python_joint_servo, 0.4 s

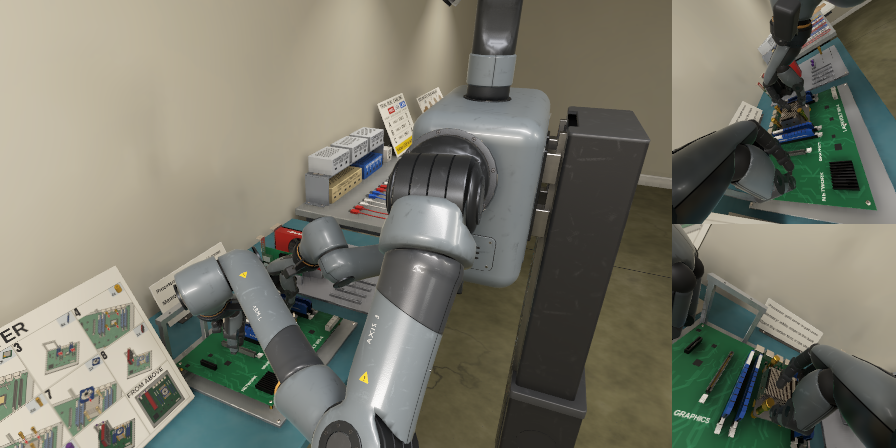R joints 6 12 -59 110 -27 -92 76, 429 2 103, 5 2 -100, 95 -31 4, 11, tips 17 28 124, 25 67 125, 6 43 74, -13 40 66. L joints -4 43 -19 127 56 -69 -27, 432 171 117, 0 0 -100, -46 89 0, 0, tips 17 -36 124, 24 -56 125, 6 -44 75, -13 -40 67. Torso joints 780. Base. Camera -33 741 702, 37 -83 -43, -91 -41 0
right.servo_j([0.102, 0.204, -1.025, 1.916, -0.479, -1.611, 1.331])
right.gripper.move(0.011)
right.move_thumb(0.017, 0.028, 0.124)
right.move_index(0.025, 0.067, 0.125)
right.move_middle(0.006, 0.043, 0.074)
right.move_ring(-0.013, 0.040, 0.066)
left.servo_j([-0.065, 0.751, -0.327, 2.219, 0.984, -1.212, -0.475])
left.gripper.move(0.000)
left.move_thumb(0.017, -0.036, 0.124)
left.move_index(0.024, -0.056, 0.125)
left.move_middle(0.006, -0.044, 0.075)
left.move_ring(-0.013, -0.040, 0.067)
torso.move(0.780)
base.move(0.000, 0.000, 0.000)

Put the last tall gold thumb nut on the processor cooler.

right.servo_j([0.119, 0.180, -1.006, 1.973, -0.473, -1.683, 1.278])
right.gripper.move(0.009)
right.move_index(0.025, 0.065, 0.125)
right.move_middle(0.006, 0.043, 0.075)
left.servo_j([-0.064, 0.750, -0.327, 2.219, 0.983, -1.212, -0.475])
left.move_middle(0.006, -0.044, 0.076)
